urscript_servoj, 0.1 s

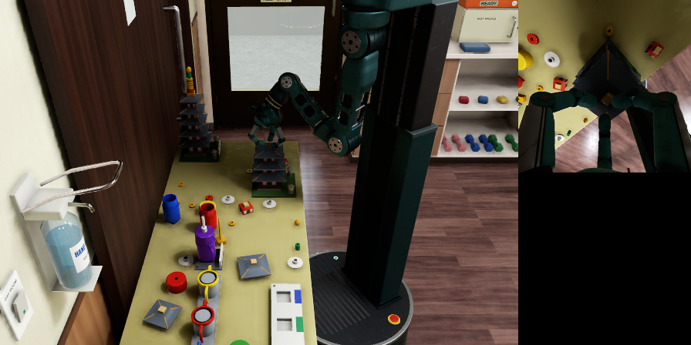R joints 71 -2 129 33 -100 137, 230 -259 906, 0 0 -100, -97 25 0, 27, tips 0 -22 136, 18 10 136, -20 11 135. Torso joints 716. Base. Camera 951 1019 1808, -39 -72 -57, -88 48 -1
servoj([1.2456, -0.0319, 2.2458, 0.5820, -1.7478, 2.3912])
rq_move(209)
set_thumb([0.000, -0.022, 0.136])
set_index([0.018, 0.010, 0.136])
set_middle([-0.020, 0.011, 0.135])
set_torso([0.716])
set_base([0.000, 0.000, 0.0000])

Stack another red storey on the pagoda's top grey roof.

servoj([1.1197, -0.0227, 2.3106, 0.5209, -1.7558, 2.5207])
rq_move(201)
set_thumb([0.000, -0.024, 0.137])
set_index([0.021, 0.012, 0.136])
set_middle([-0.021, 0.012, 0.136])
set_base([0.000, 0.000, -0.0002])
